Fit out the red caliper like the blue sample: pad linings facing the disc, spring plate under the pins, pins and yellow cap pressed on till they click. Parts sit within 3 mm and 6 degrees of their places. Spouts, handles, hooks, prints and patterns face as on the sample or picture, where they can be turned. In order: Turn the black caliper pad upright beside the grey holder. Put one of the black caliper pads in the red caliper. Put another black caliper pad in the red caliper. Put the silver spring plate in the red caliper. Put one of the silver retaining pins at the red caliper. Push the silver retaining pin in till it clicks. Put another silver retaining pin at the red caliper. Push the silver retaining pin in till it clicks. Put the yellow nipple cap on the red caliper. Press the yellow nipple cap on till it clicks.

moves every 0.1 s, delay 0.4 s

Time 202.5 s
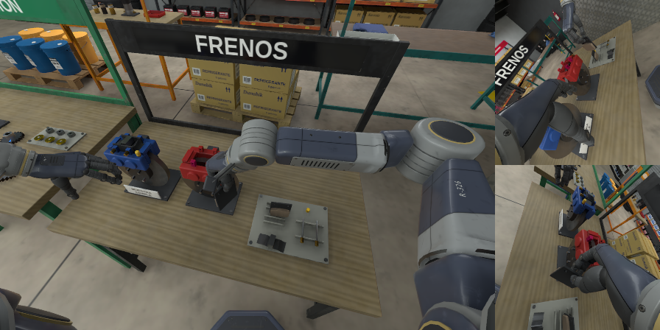C549 R484616331506600497429506570000t515540624i524554625m506555625r490542556l478541551e579562310 L398618330513598511408516466096t515512623i521394624m504394625r487393622l472396602e384598250 E500549

R480481531503532497500
R479491531503530497500
R480498531503527497500
R485503525502518498500
R491507517501509499500
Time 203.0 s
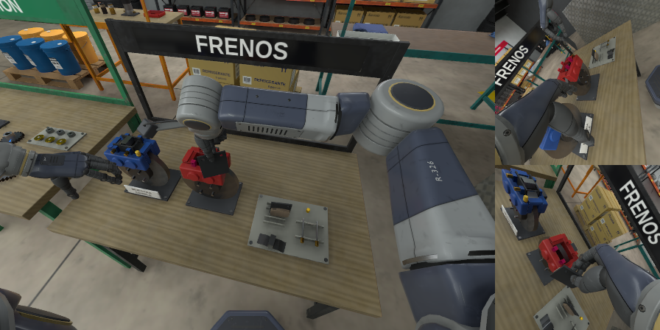C549 R476600345509599495482507598000t515540624i524554625m506555625r490542556l478541551e555550314 L398618330513598511407516466096t515512623i521394624m504394625r487393622l472396602e384598250 E500549

R497506509
R501502503
R502500499501500500500
hold
hold
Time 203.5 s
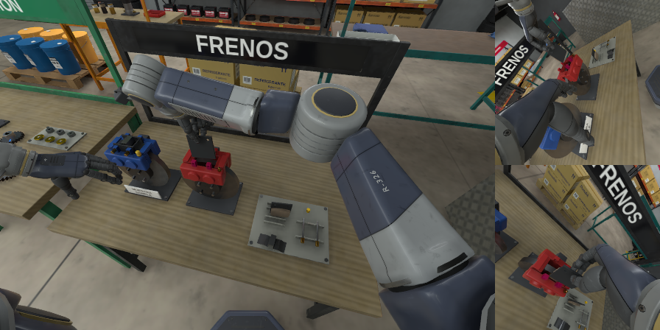C549 R466599359511599493523504597000t515540624i524554625m506555625r490542556l478541551e530551310 L398618330513598511408516466096t515512623i521394624m504394625r487393622l472396602e385598249 E500549

R499504498505500498500
R498510497508500496500e494501497
R499512496506500497500
R500509496502500499500
R500508496497500501500
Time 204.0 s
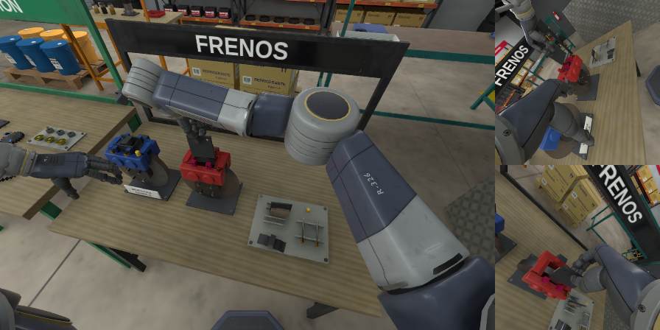C549 R466600361511599494523503597000t515540624i524554625m506555625r490542556l478541551e528551310 L398618330513598511408516466096t515512623i521394624m504394625r487393622l472396602e384598249 E500549

R501507496495500501500
R501507497495500501500
R500507498497500501500
R497504499
R494500499501500500500
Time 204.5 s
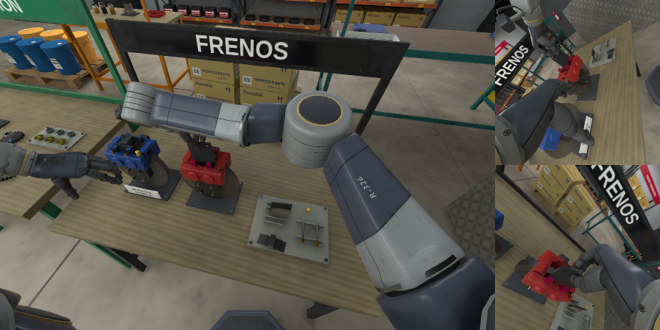C549 R465606360515599500523496597000t515540624i524554625m506555625r490542556l478541551e527553309 L398618330513598511408516466096t515512623i521394624m504394625r487393622l472396602e384598250 E500549

R495499499502500501500
R498500499502500502500
R503502498503501505500t501515495i497491497m500492496r500501500
R506505497504501507500
R508508496504500506500
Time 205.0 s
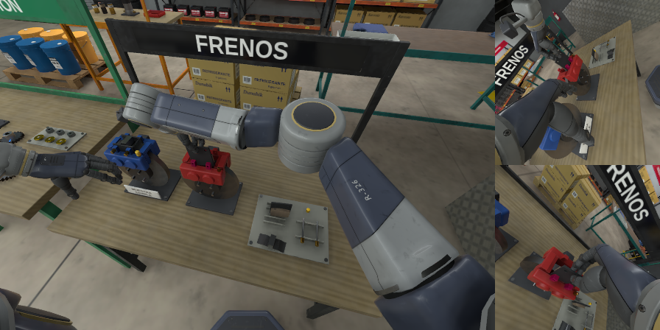C549 R463609359514599496524501597000t515540624i524554625m506555625r490542556l478541551e525555309 L398618330513598511408516466096t515512623i521394624m504394625r487393622l472396602e384598249 E500549

R507509495505500504500
R505511495505500502500
R503512495504500500500e501505501
R502513497e499504499
R502513498501500500500
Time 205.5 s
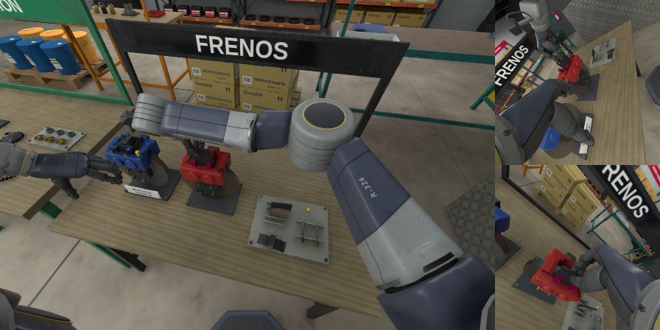C549 R463612359506600502524497597000t515539624i523554626m507555625r490543556l478541551e531557311 L398618330513598511408516466096t515512623i521394624m504394625r487393622l472396602e384598250 E500549

R502511498
R501506498
R501504498
R501502498
R501501498
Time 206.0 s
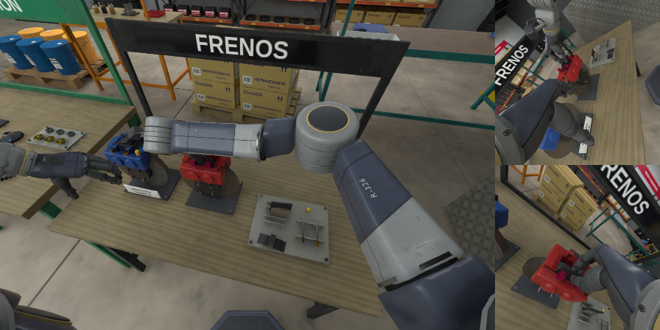C549 R465618358504600508524491597000t515540624i523555626m507555625r490543556l478541551e533559312 L398617330513598511408516466096t515512623i521394624m504394625r487393622l472396602e384598250 E500549

hold
hold
Rt501508497i500496498m499496498
Rt500499500i500499500m500499500
Rt500498500i500501500m500501500
Rt500497500i499502500m500502500
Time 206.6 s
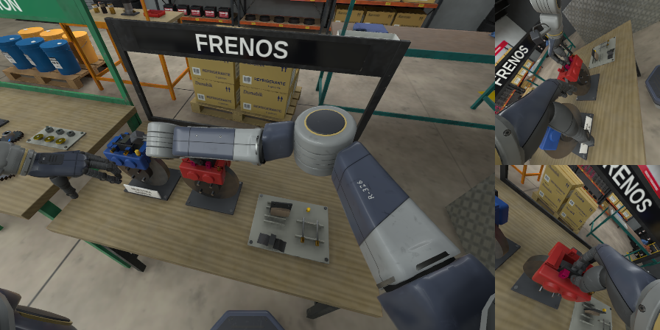C549 R465621358504600508524491597000t515540624i523555626m507555625r490543556l478541551e533560312 L398617330513598511408516466096t515512623i521394624m504394625r487393622l472396602e384598250 E500549

Rt500496500i500504500m500504500
Rt500493500i500508499m500507499r500499502l500499501
Rr500498504l500499503
Ri500504500r500499503
Rm499501500r500499506l501499506
Rr500499505l501500503
R502495499r500499505l500500503
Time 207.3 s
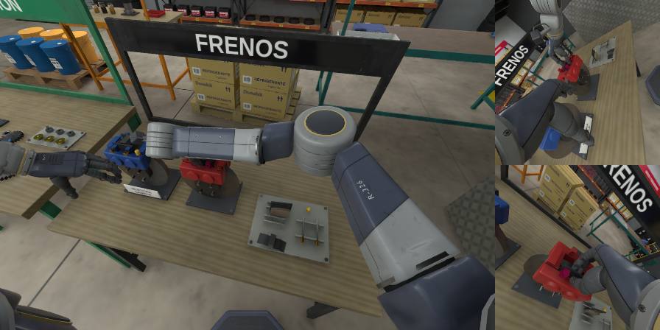C549 R464621358504600508524492597010t515535624i523560626m507560626r490543557l478541551e533560312 L398617330513598511408516466096t515512623i521394624m504394625r487393622l472396602e384598250 E500549

R501486499l500500502
R505481498
R513483496l501499502
R526489494r500500501e525489505
R539496492499499501500
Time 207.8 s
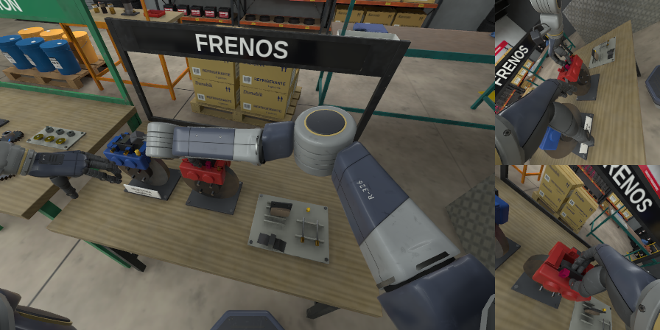C549 R465621358504600508524491597018t515531624i523564626m506564625r490540564l478540557e533560312 L398617330513598511408516466096t515512623i521394624m504394625r487393622l472396602e384598250 E500549

R548504491498498501500
R550512491498498501500e550503503
R549518490498498500500e548503499
R547521490498498500500e544506496
R545524490498498500500e545511493
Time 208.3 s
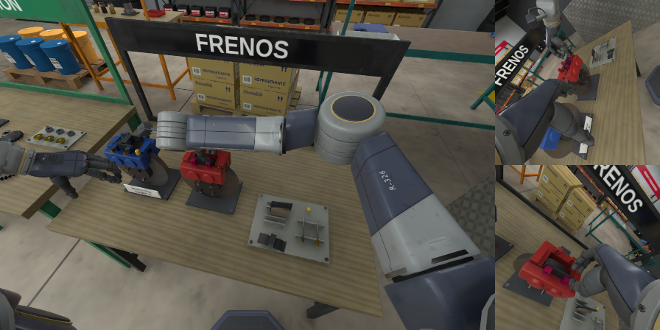C549 R475614356504600508524492597018t515531624i523564626m506564625r490540566l479539560e545555314 L398617330513598511408517466096t515512623i521394624m504394625r487393622l472396602e384598250 E500549

R544526491498498501500e543511491
R544529491499498501500e541509489
R543530492499498501500
R541531492498498500500
R539534492498498500500e533513483
